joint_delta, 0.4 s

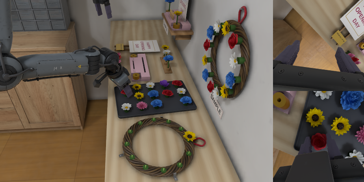R joints -21 9 -19 100 3 -55 5, 351 -154 30, 37 9 -93, 23 -97 0, 41. L joints 35 64 -54 94 -66 -20 -58, 445 405 176, 14 -7 -99, 27 -96 11, 94. Torso joints 616. Base. Camera 74 -872 644, 33 71 -62, 91 -41 0

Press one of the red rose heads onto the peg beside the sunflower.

R494503501526501480500494 B500500500
